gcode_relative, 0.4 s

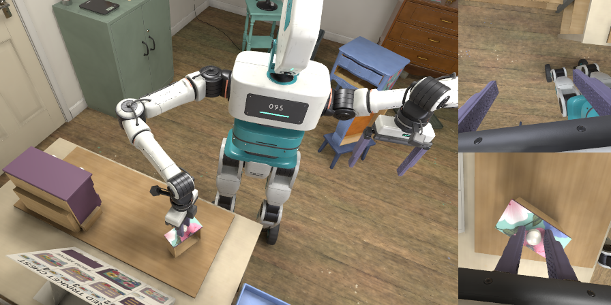R 480 -238 137, 0 -1 -100, -97 24 0, 32. L 340 300 467, 0 0 -100, 0 -100 0, 128. Base. Camera 944 -82 1106, -65 -4 -75, -16 98 8

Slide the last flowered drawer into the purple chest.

T1 G91 G1 X-0.1 Y-0.2 Z0.4 A0.0 B0.0 C1.8 S0.0
